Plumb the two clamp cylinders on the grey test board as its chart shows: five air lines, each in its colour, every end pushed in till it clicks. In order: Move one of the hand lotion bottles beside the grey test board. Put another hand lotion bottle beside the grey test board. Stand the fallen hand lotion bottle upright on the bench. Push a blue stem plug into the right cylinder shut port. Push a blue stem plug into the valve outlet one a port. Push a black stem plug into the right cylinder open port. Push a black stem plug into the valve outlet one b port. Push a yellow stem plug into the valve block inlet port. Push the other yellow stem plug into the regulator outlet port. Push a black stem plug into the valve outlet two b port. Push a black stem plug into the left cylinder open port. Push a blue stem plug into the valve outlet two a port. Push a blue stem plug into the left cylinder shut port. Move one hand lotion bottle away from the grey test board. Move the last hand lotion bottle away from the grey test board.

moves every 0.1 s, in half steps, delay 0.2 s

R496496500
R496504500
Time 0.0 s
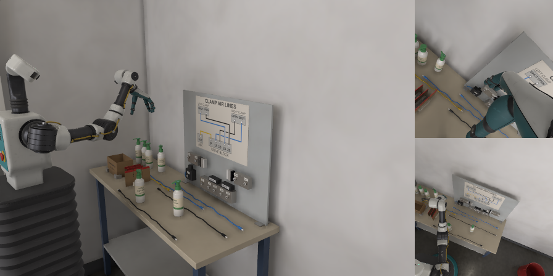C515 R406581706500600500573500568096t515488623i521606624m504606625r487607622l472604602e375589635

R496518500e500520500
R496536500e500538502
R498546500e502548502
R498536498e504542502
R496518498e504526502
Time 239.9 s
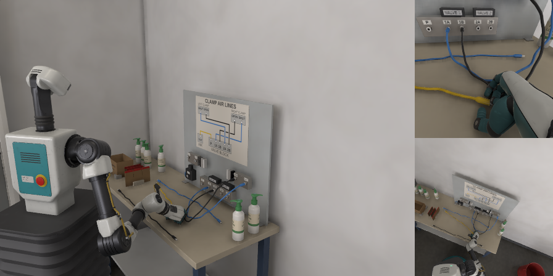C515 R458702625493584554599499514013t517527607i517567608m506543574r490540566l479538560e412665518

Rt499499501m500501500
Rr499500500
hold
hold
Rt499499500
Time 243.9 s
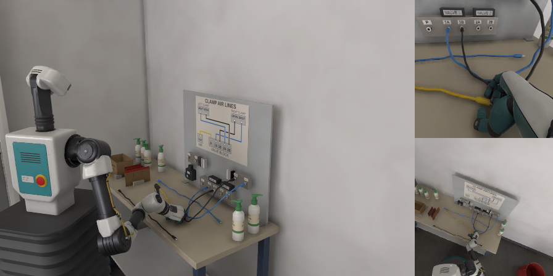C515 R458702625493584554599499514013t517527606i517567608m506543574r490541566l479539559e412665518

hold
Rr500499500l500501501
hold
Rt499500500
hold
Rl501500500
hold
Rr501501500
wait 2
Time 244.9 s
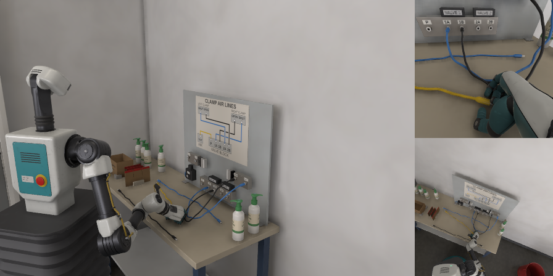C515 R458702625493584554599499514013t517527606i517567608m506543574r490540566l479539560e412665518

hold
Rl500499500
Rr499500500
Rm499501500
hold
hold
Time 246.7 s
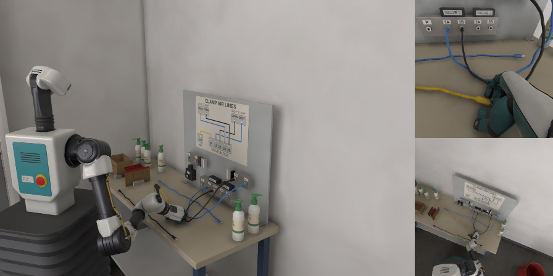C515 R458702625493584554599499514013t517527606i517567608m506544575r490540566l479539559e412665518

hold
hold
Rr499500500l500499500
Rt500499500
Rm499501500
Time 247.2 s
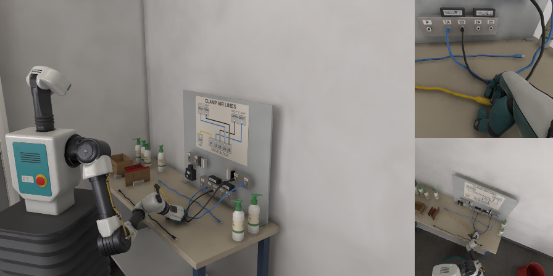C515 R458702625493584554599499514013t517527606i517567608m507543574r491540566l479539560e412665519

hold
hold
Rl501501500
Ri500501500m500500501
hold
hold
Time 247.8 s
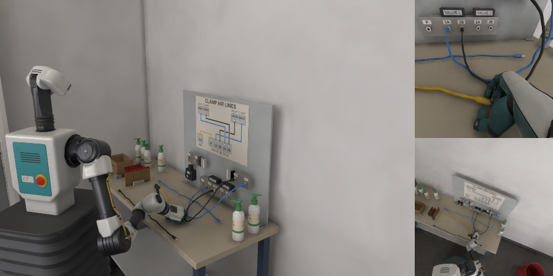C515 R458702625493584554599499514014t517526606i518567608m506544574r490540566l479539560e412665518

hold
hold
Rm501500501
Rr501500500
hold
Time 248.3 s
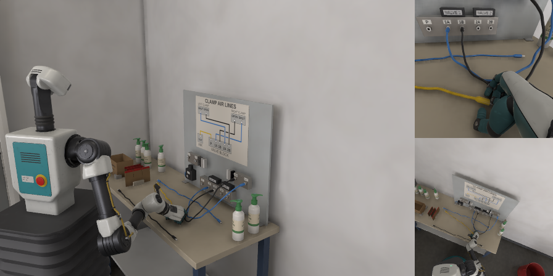C515 R458702625493584554599499514014t517526606i518567608m506543574r490540566l479539560e412665518

hold
Rl499500500
Rt500501501m500501500
hold
Rm499500500r499500500
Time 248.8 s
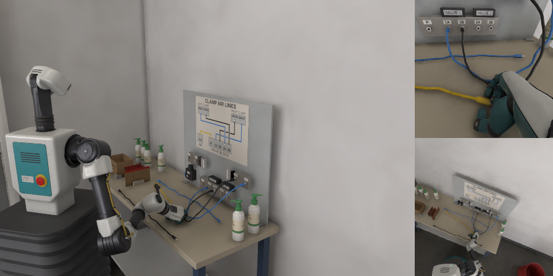C515 R458702625493584554599499514014t517526606i518567608m507544575r491540566l479539560e412665519

hold
hold
hold
Rl501500500
hold
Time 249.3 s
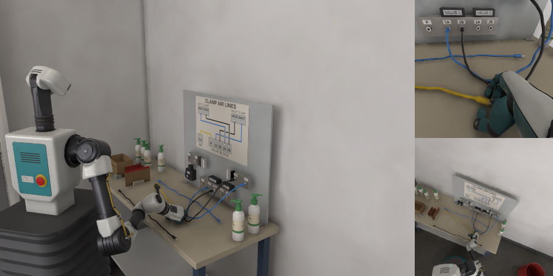C515 R458702625493584554599499514014t518527606i518568608m506544574r490540566l479539560e412665518

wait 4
Rm501500500r501500500
Rl500499500
hold
Rt499500500
hold
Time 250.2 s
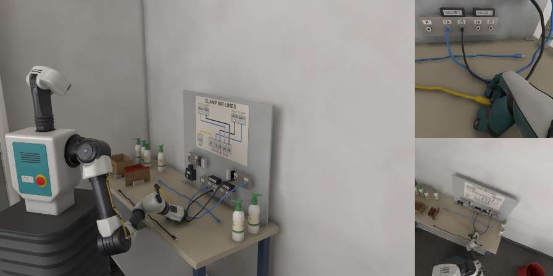C515 R458702625493584554599499514014t517527606i518568608m507544574r491540566l479539560e412665518

R498492504l500501500
R498474504m499500500r499500499
R499454514502500500500
R498442526504500500500r499500500
R496446546506502500500t501500500
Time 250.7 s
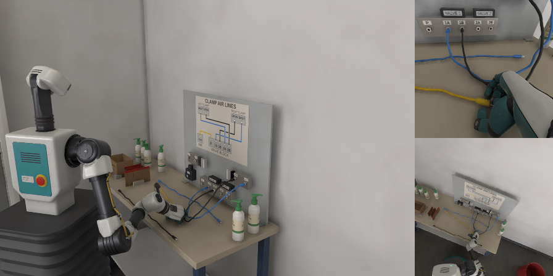C515 R458699625493584554599500514014t517527606i518568608m506544574r490540566l479539560e413665519

R495456565510506499500
R493466567512506499500
R490466557510502495500
R493474535506498494500
R495486514
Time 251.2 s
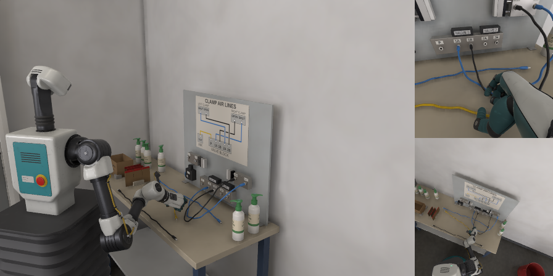C515 R457688638495579561599498511014t517527606i518568608m506544574r490540566l478539560e408670533

R498494502
R498496500502500500500
hold
hold
hold
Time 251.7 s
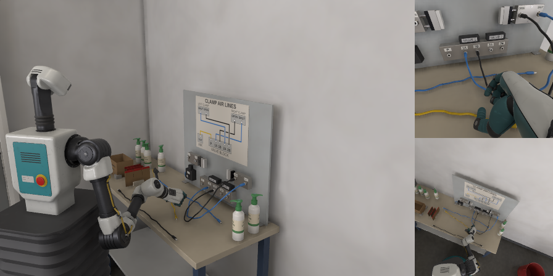C515 R457685641496578562599496512014t517527606i518568608m506544574r490540566l478539560e407671535

hold
R498498502
R498500502
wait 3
B504504506
B512513519
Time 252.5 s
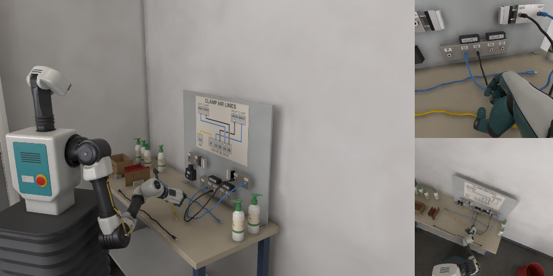C515 R457686641496578562599495512014t517527606i518568608m506544574r490540566l478539560e407671535

B523525536
R493498513i500499500 B530534548
B532536551
B528531543
B519520529
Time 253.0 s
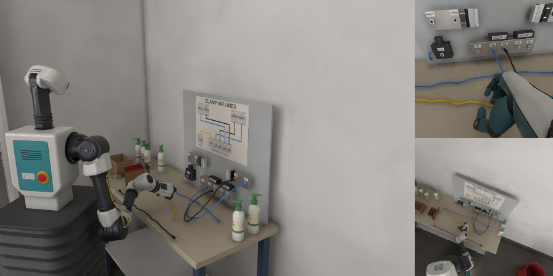C515 R435686670488578561597495524014t517527606i518567608m506544574r490540566l478539560e398671558

hold
hold
hold
hold
hold
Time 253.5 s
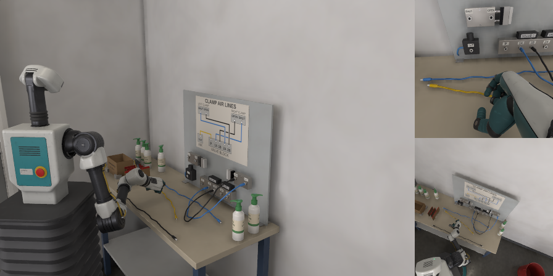C515 R426686678485578561596496529013t517527606i518567608m506543574r490540566l478539560e396670565

hold
hold
hold
hold
R496498520505500508500
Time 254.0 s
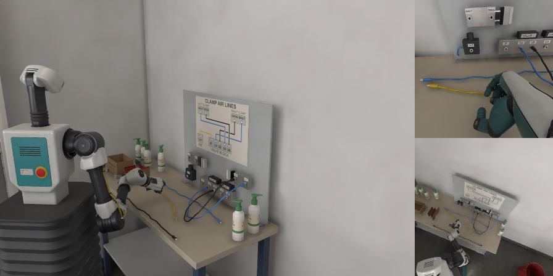C515 R425686679485578561596496529013t517527606i518567608m506543574r490540566l478539560e396671566

R490498547507500513500
R486500573507498517500
R485504587507496515500
R485508595505490510500
R483512596500486500500
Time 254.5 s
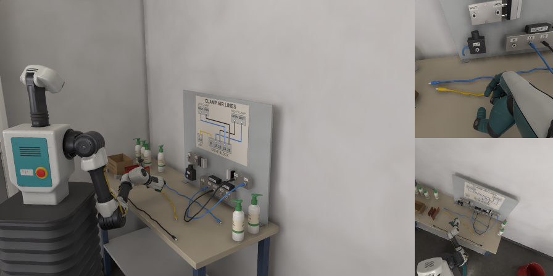C515 R423686692476573564595504530013t517527606i518567608m506543574r490540566l478539560e394671577

R485512595493488492500
R488510597489494489500
R490496599487500489500
R489488595485506489500
R488492583485510489500
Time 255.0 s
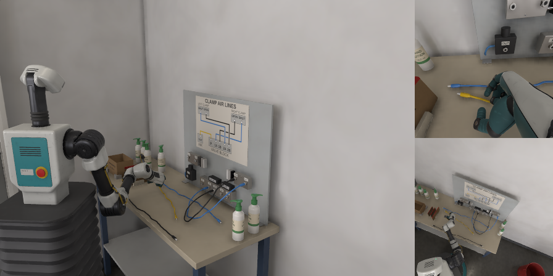C515 R420689716475577558593502537013t517527606i518567608m506543574r490540566l478539560e388667603

R487508563487508491500
R489520537492506495500
R495524512
R496516500
hold
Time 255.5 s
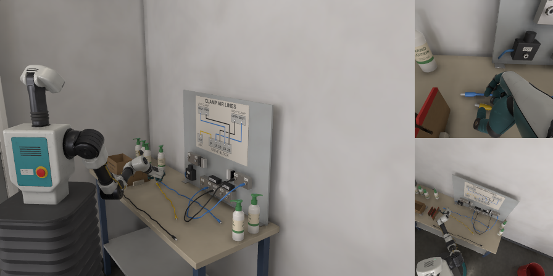C515 R418693731482584551595500532013t517527606i518567608m506543574r490540566l478539560e383659619

hold
hold
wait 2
R500494496
hold
hold
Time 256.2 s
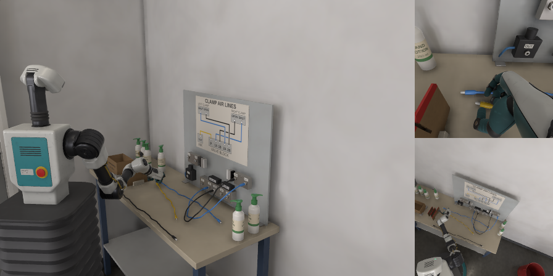C515 R418693730483584552595500532013t517527606i518567608m506543574r490540566l478539560e383659619

hold
R502514500t500502500
R508530501500504500500t500504499i500496499m500500499r501500499l500500499
R510540501t500503500i500497500m501500500r501500500l501500500
R508534501t500504499i500496499m500500499r500500499l501500499
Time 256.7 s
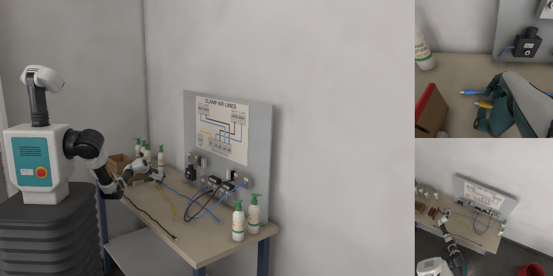C515 R419697730483584552595500531011t518528606i518566608m506543574r490540566l478539560e383659620

R504526500500502498500t500500501i500500501m500500501r500500501l500500501
R500514500t500502499i501496499m500500499r500500499l500500499
R498508498t500499500i500501500m500500501r500500501l500500501
Rt500499500
Ri499503501
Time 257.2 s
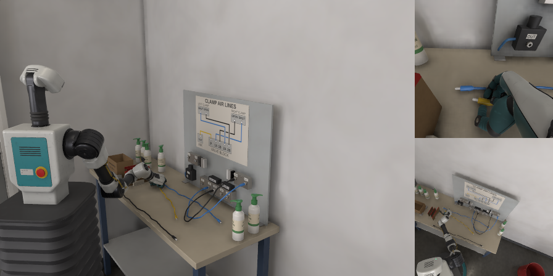C515 R421702731485584552596499529006t518531606i518562607m506543573r490540565l479539559e384658621

Rt500504501i500496501
hold
Rt500504500i501495500
Ri501494500
Rt500502500i500499500
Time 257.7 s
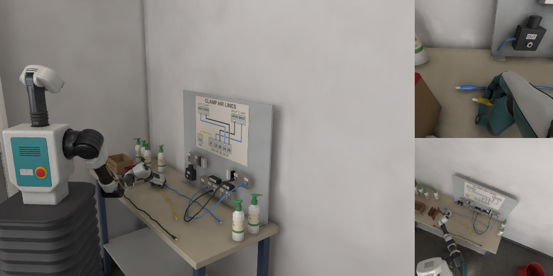C515 R421702731485584552596499529002t518534607i518560608m506543573r490540565l479539559e384658621

Rt500500499i500497498
Rt500506496i501492495m500500498r500501498l500500499
Rt501511494i502487493m500500497r500500497l500500497
Rt502512494i503487493m500500497r500500497
Rm500500497r500500497l501501498
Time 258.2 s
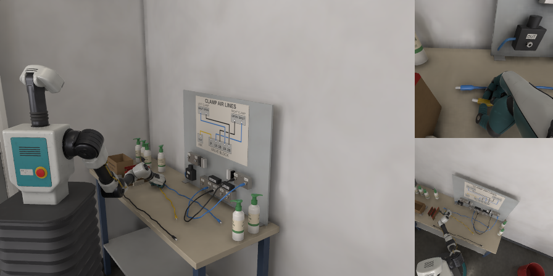C515 R421702731485584552596499529000t518535606i519557607m506543572r490540563l479539557e384658621

Rt501513493m500500497r500500497l501501498
R494494496504500502500m500500497l501501498
R494484496508500503500m500500497r500500497l500500498
R496474498514500505500
R498466498521500506500i503487493m500500497r500501498l500500498
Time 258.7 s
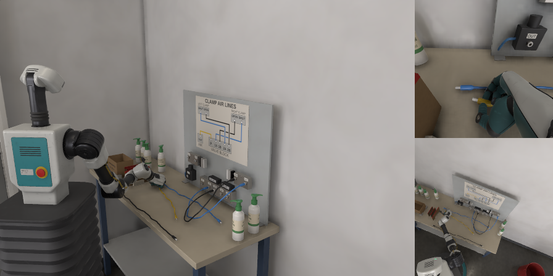C515 R421702731484583553596500530000t518535606i519556607m506543567r490540559l479540554e384659620

R500464496525500508500t501511494i502489494l500501498
R500464496531500510500t500507497i501493497m500501498r499501498
R500470498529500508500t500506497i501494497r499501499l500501499
R498476498525500506500m500501499l500501499
R496482500516500505500m500501499r500502499
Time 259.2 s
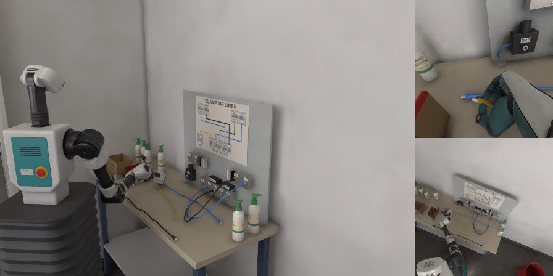C515 R421694731479568570596500529001t518535606i519556608m506544563r490541557l478541552e385663613

hold
hold
hold
R505492492502496504500t501507496i502493496
R511486485505490510500t501508496
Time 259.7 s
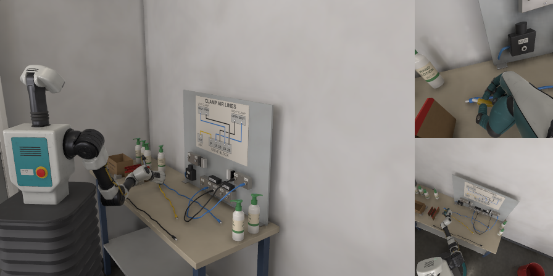C515 R420692732477563574596500529001t518534606i519556608m506545563r490543556l478542551e386664611

R513478481509484515500i501492496
R508470479512480519500
R500460480514476519500
R492454481516472519500
R485446483519470517500t501509495i502491495
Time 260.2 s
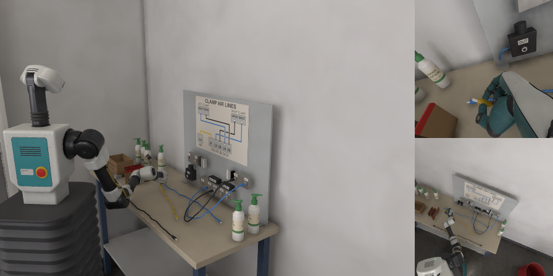C515 R422686728459553575590509543001t518534606i519556608m506545563r490543556l478542551e394665605

R481440483519468517500t501511495i502490495
R477436484519468517500t501512494i502489494
R473434482517468517500t501513493i502488493
R468430480517468515500t501514492
R466426479517468515500
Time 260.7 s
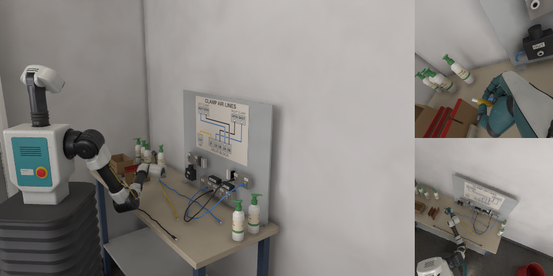C515 R416671724434533567574513566001t518534606i519556608m506545563r490543556l478542551e407664598

R468422476517468515500i501487492
R468420474515468517500
R470416472515466517500
R470412470513466517500
R473404466513466517500
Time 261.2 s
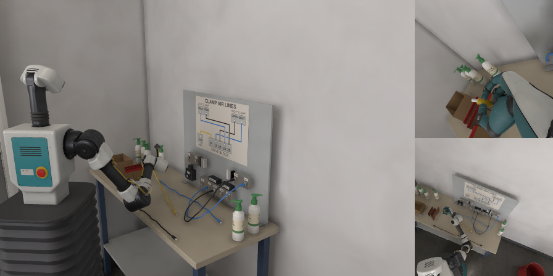C515 R408652717415514550551510585001t517534607i521556608m506545563r490543556l478542551e420658594

R473402464512468519500
R475402464510468519500
R473400462509468517500
R473400462509468515500
R471400460507466515500
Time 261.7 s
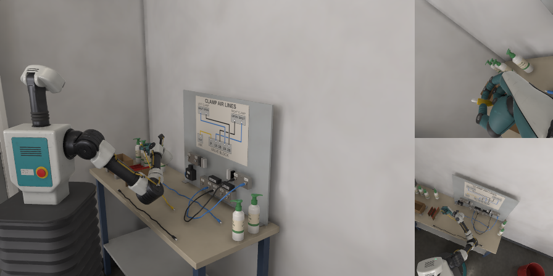C515 R401628708403496525524507597001t517534607i521556608m506545563r490543556l478542551e435647593

R471400458507466513500
R473400458507466511500
R475400458507466510500
R477404458505466508500
R479416462504468504500
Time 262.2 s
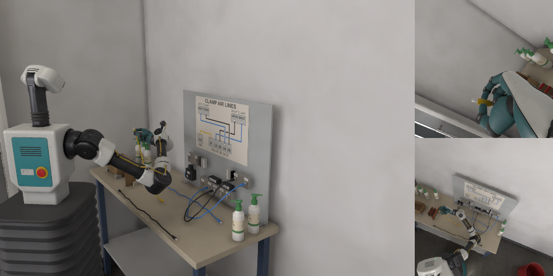C515 R394603696401484496495502600001t517534607i521556608m506545563r490543556l478542551e442637597

R481428467502472502500t503514492
R486448475502480500500
R491462483502486500500t503512494i500489494
R495480490t502508496i499493496
R496490496500496500500t502507497i499494497
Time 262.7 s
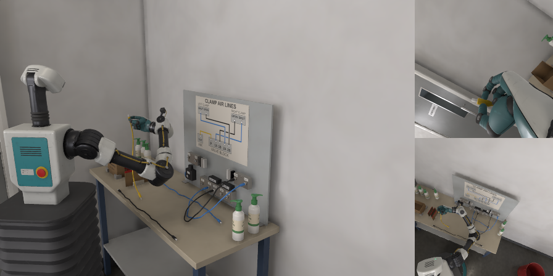C515 R391587688405483475475500597001t518534607i521556608m506545563r490543556l478542551e443632603

hold
hold
hold
hold
hold
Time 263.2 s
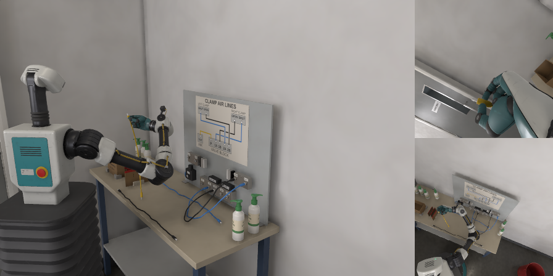C515 R391586688405483473473500596001t519534607i519556608m506545563r490543556l478542551e443632604

R496498496t501508496
hold
Ri501493496
R496496498
Rt501509496
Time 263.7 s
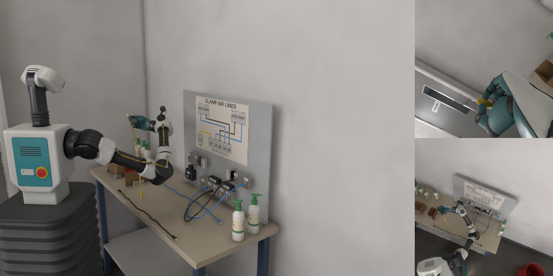C515 R391587688405483473473500596001t519534607i519556608m506545563r490543556l478542551e443632604

hold
Ri502492496
hold
Rt500509495
Ri501491495
